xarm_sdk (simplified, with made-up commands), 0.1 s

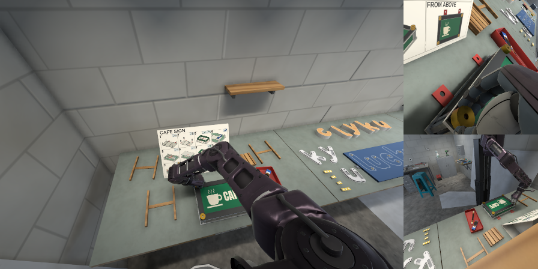R 476 -196 894, -1 0 -100, -13 -99 0, 18, tips 11 22 104, 22 53 106, 5 53 105, -8 34 48, -18 34 44. Base. Head -28 42. Camera 127 -41 1606, 66 -35 -67, -47 -89 0
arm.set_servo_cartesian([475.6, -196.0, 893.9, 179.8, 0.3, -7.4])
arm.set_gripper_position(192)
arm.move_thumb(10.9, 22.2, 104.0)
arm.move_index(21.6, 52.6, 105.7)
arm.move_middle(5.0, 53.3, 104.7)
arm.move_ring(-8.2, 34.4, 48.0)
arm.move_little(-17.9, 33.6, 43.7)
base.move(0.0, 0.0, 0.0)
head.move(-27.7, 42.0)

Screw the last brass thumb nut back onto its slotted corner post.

arm.set_servo_cartesian([476.2, -194.3, 894.7, 179.9, 0.4, -31.0])
arm.set_gripper_position(39)
arm.move_thumb(13.1, 27.6, 103.0)
arm.move_index(20.1, 47.1, 104.6)
arm.move_middle(5.0, 50.3, 103.7)
arm.move_ring(-8.2, 35.0, 47.3)
arm.move_little(-17.6, 33.7, 43.7)
